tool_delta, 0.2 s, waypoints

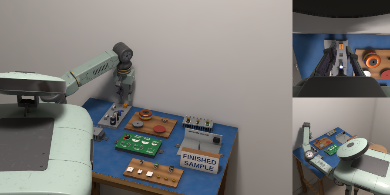R -53 1086 1974, 6 98 18, 95 0 -31, 27. Base. Camera 1157, 2 48 88, 100 -4 0

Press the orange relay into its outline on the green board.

R497500513501500500500 B500500500
